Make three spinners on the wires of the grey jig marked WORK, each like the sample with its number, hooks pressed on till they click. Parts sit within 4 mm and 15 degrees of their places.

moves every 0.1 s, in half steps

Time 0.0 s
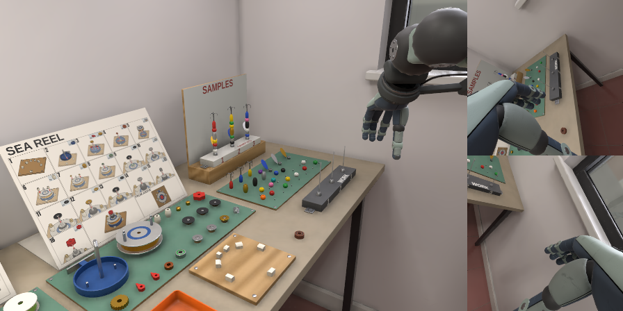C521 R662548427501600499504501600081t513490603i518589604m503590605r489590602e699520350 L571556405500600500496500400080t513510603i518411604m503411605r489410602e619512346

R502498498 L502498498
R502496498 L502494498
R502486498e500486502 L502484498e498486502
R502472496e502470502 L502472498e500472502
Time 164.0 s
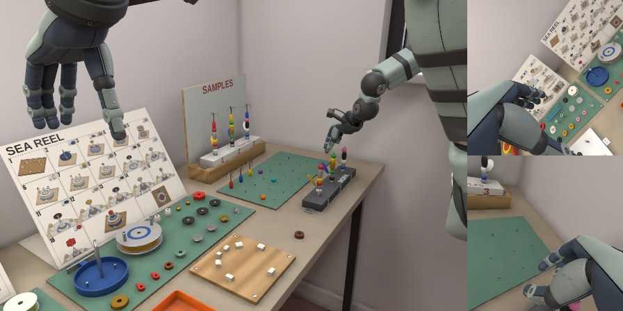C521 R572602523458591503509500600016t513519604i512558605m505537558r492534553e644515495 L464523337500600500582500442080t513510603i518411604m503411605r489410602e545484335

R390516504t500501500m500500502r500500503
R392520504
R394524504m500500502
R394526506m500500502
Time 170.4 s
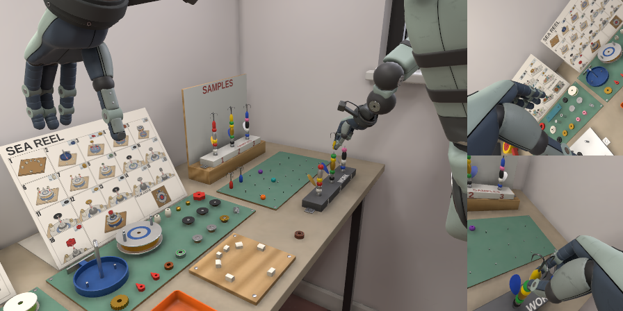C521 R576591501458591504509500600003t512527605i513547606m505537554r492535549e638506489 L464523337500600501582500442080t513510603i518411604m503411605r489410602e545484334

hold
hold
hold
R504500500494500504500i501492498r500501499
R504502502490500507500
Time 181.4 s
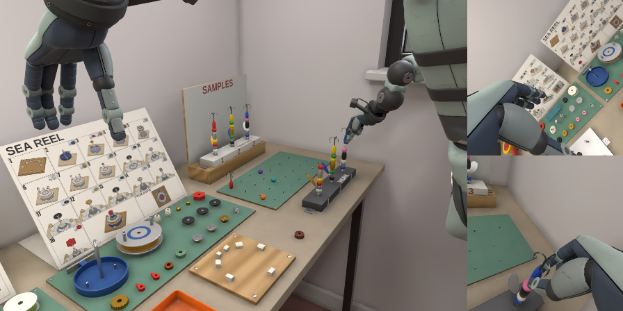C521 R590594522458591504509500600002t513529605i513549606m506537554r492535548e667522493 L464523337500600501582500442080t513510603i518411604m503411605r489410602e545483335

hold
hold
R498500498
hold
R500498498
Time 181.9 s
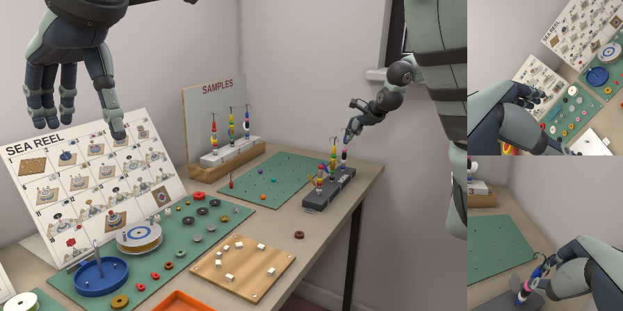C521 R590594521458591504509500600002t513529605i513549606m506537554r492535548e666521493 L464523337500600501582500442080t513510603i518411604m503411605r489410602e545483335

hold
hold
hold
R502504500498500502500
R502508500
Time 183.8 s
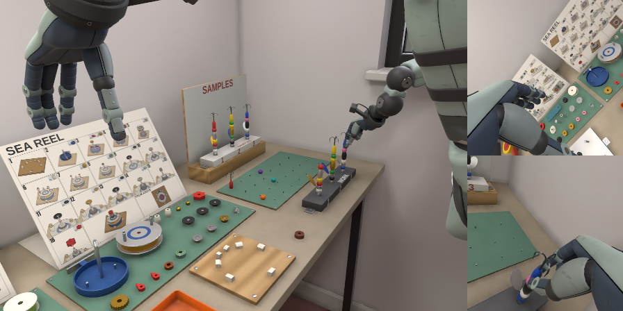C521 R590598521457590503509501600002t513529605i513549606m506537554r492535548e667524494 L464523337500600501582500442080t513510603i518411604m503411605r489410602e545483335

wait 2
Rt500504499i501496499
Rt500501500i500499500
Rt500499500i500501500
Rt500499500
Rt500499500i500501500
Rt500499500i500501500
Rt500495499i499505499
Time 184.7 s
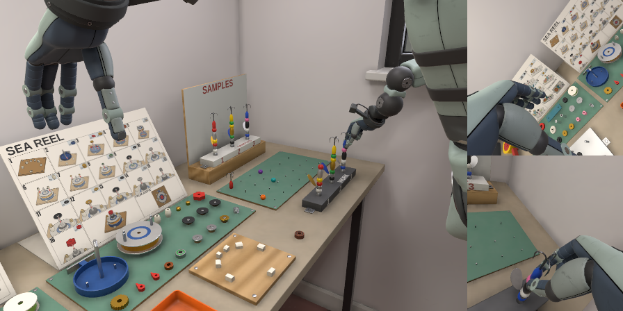C521 R590598521457590503509501600005t513527605i513551606m506537554r492535548e667524494 L464523337500600501582500442080t513510603i518411604m503411605r489410602e545483335

Rt500492499i499508499m500500502r500499503
Rt500494500m500498504r500499505
Rm500500506
Rt500499500r500500504
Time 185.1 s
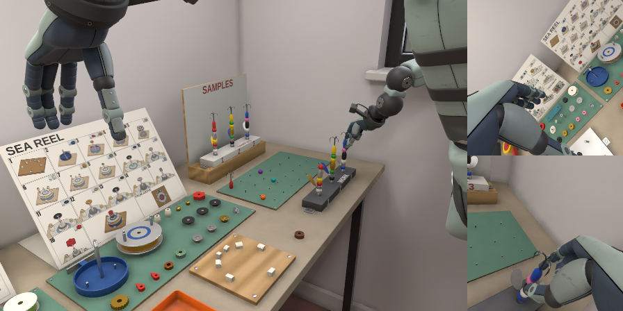C521 R590598521457590503509501600014t513520605i512558605m506536558r492534552e667523494 L464523337500600501582500442080t513510603i518411604m503411605r489410602e545483335

Rr500500503
Rm500500502
hold
Rm499500502
hold
R508496500i500499500
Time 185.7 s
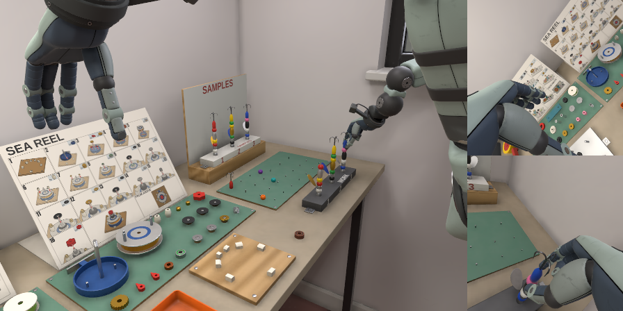C521 R590598521457590503509501600015t513520604i512559605m505536562r492534555e667523494 L464523337500600501582500442080t513510603i518411604m503411605r489410602e545483335

R520490497e530524496
R530478496e548548495
R536462496e552566495
R526450495e530542496
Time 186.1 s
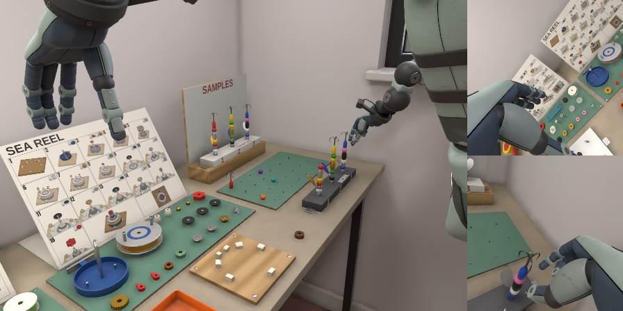C521 R595593521457590503508501600015t513520604i512559605m505536562r492534555e676533493 L464523337500600501582500442080t513510603i518411604m503411605r489410602e545484334

R504444496e502482496
R474446495
R447458491
R425480484500498500500
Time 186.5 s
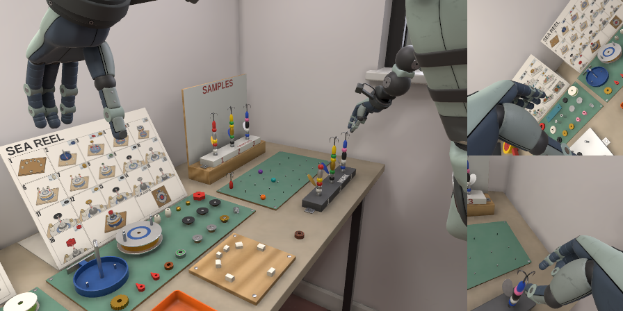C521 R591583520457590503509501600015t513520604i512559605m505536562r492534555e670522492 L464523337500600500582500442080t513510603i518411604m503411605r489410602e545484335

R409498481
R399514479500498500500
R397524479500496500500
R401530481
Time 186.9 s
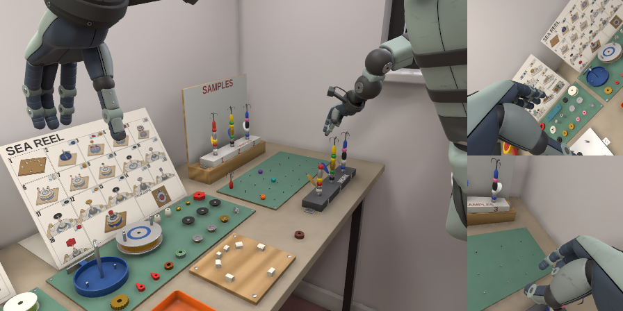C521 R569585516458591502507501600015t513520604i512559605m505536562r492534555e644509491 L464523337500600500582500442080t513510603i518411604m503411605r489410602e545484335

R405532481500498502500
R405536481502496502500
R405540481
R407542483500498500500
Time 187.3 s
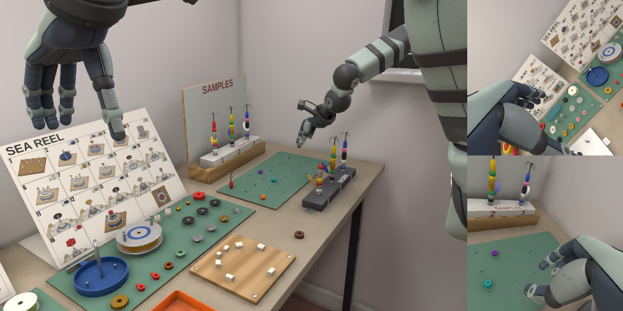C521 R548594512458591502505500600015t513520604i512559605m505536562r492534555e619511488 L464523337500600501582500442080t513510603i518411604m503411605r489410602e545484335

R407544483500498500500
R409544483
R409546483500496502500
R411546483
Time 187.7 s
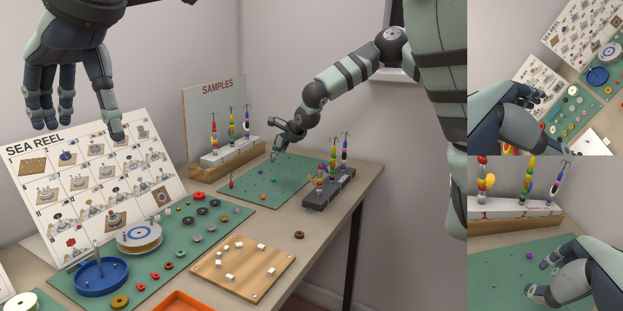C521 R527604508458591501503501600015t513520604i512559605m505536562r492534555e599520481 L464523337500600501582500442080t513510603i518411604m503411605r489410602e545484334

R411548483
R413548485502498500500
R417548486e435584447
R431544490
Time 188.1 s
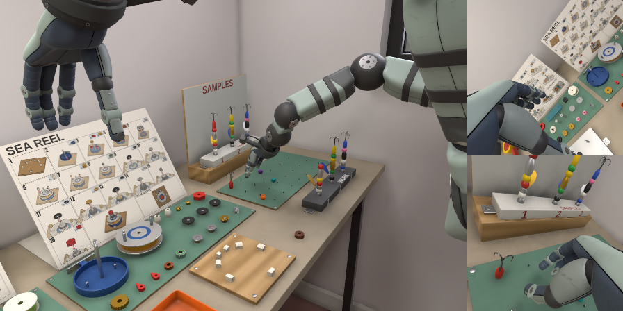C521 R507615505458591500501500600015t513520604i512559605m505536562r492534555e583535471 L463523337500600501582500442080t513510603i518411604m503411605r489410602e545484335

R448540495
R462532498
R476522499
R488512501500500502500
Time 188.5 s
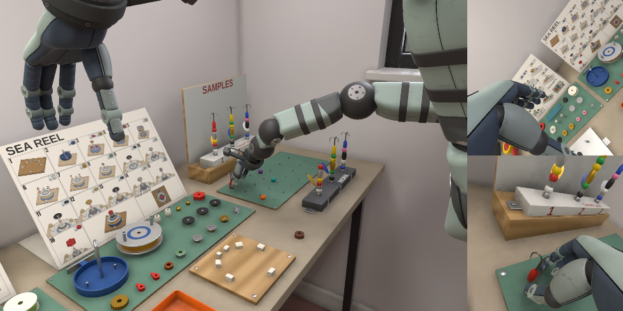C521 R497623504458591500502500600015t513520604i512559605m505536562r492534555e576549461 L464523337500600501582500442080t513510603i518411604m503411605r489410602e545483335

hold
hold
hold
hold
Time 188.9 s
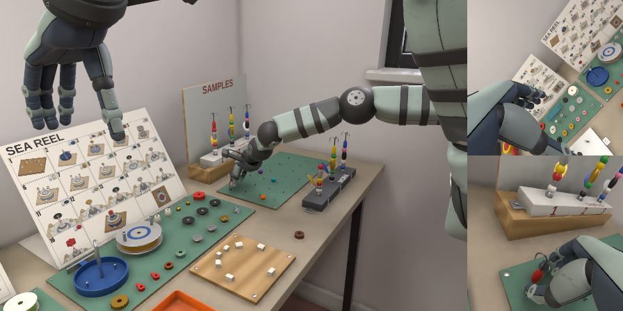C521 R497623504458591500501500600015t513520604i512559605m505536562r492534555e576551460 L464523337500600501582500442080t513510603i518411604m503411605r489410602e545483335

hold
R506496500
hold
R506498502
hold
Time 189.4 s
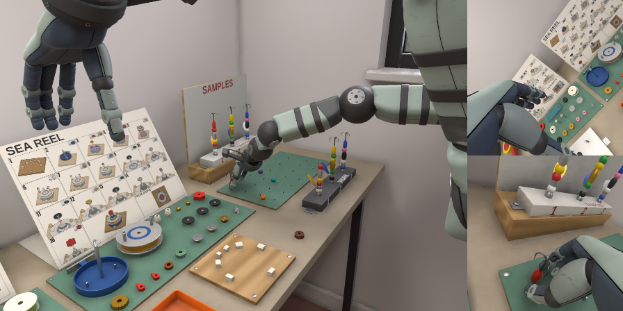C521 R497623504458591500502500600015t513520604i512559605m505536562r492534555e576550461 L464523337500600501582500442080t513510603i518411604m503411605r489410602e545483335

hold
R504500500t500501500
R504502500t500505500i500496500
R504502500
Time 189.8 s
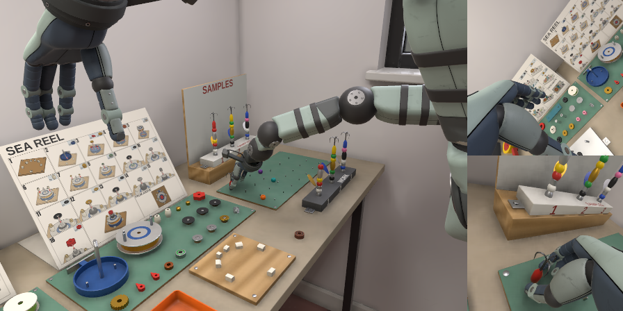C521 R497624504458591500502500600012t513522604i512557605m505536562r492534555e576551460 L464523337500600501582500442080t513510603i518411604m503411605r489410602e545483335

Ri500496500
Rt500504500i501495500
Rt500504500
Rt500504500i501495500
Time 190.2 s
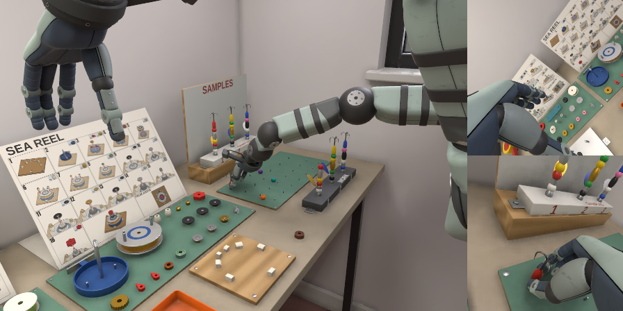C521 R497624504458591500502500600005t513527604i513552605m505537562r492534555e576551460 L464523337500600501582500442080t513510603i518411604m503411605r489410602e545483335

Rt500504500i500495500
Rt500504500
Rt500502499i500498499
Rt500506498i501494498m500500498r500500499
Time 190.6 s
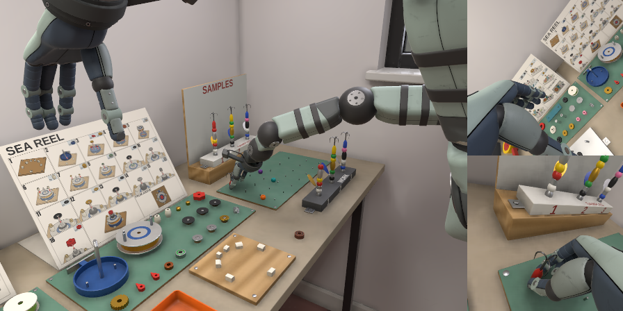C521 R497624504458591500502500600003t513528605i513551606m505537562r492534555e576551460 L464523337500600501582500442080t513510603i518411604m503411605r489410602e545483335

Rt500507497i501493497m500500497r500500497
R506490500i501493498
R506480500m500500497
R504470502t501507498r500500498
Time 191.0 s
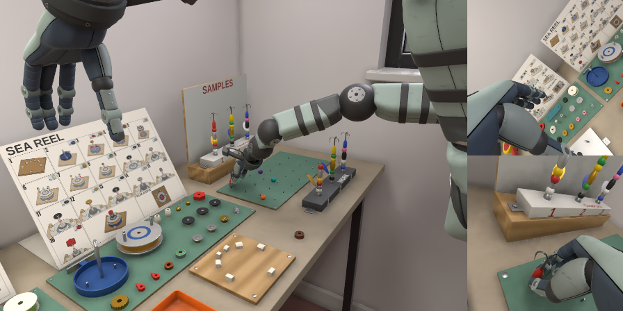C521 R497621504458591500502500600002t512529604i513550605m505537559r492534552e576549461 L464523337500600501582500442080t513510603i518411604m503411605r489410602e545483335

R506464500m500500497r500500498
R512456497
R522446495m501500497r500500498
R545444486500502500500
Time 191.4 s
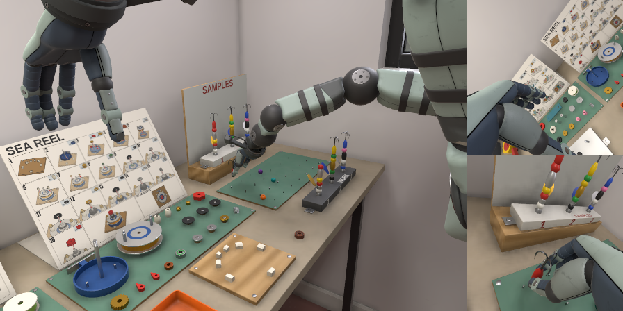C521 R500611503457591501502500600002t513529604i513550605m505537556r492534550e579540464 L463523337500600501582500442080t513510603i518411604m503411605r489410602e545483335

R569444476
R585448470500502500500m500500498r500501499
R592452467498504500500
R596458467
